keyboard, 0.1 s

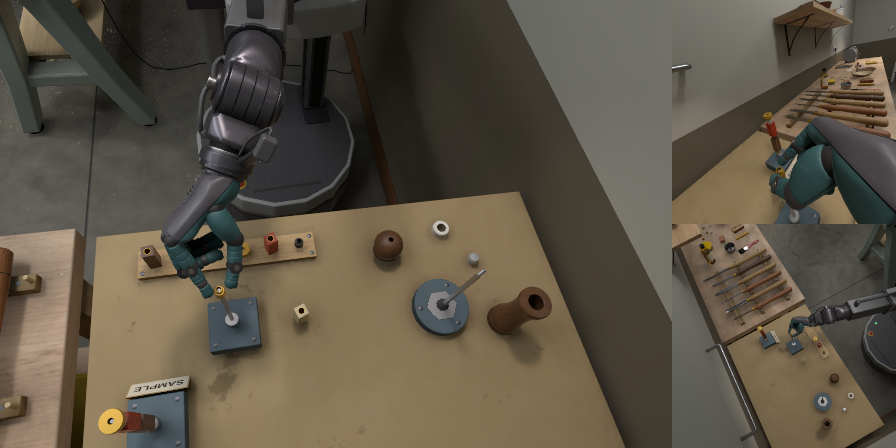R -91 519 168, 33 66 -67, -90 0 -44, 1, tips 15 32 122, 16 62 122, 6 35 84, -8 30 75, -18 31 66. Base. Camera 1616, 10 89 44, 99 -11 0

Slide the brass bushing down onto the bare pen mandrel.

> r1 little 0 0 1
